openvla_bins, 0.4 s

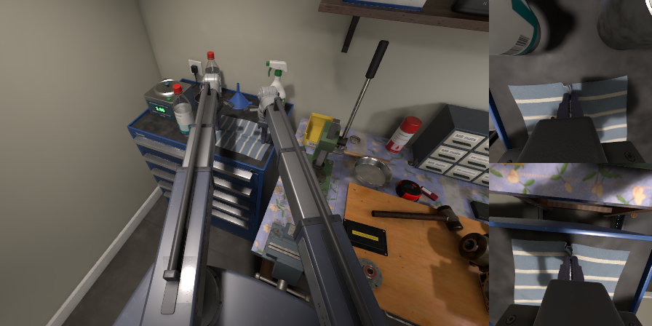R 88 -104 989, 0 64 77, -38 71 -59, 2. L -131 -174 1047, 0 64 77, 39 -71 59, 3. Camera 758, 0 -64 -77

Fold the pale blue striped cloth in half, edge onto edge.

128 128 127 144 133 124 0 128 129 128 144 132 124 17
